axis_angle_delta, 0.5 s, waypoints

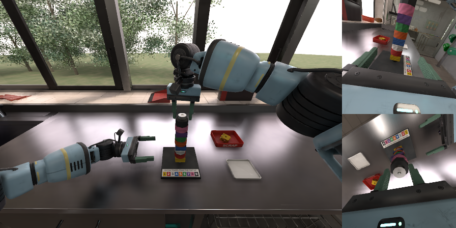R 553 -45 281, 0 0 -100, 18 98 -1, 50. L 545 86 115, 6 -100 0, -100 -6 0, 110. Base. Camera 170 0 512, 86 0 -50, 0 -100 0

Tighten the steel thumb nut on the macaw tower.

right position: 0.0 0.0 0.0; rotation: 0.00 0.00 1.00 45.7; gripper: 1.2
left position: 0.0 0.0 0.0
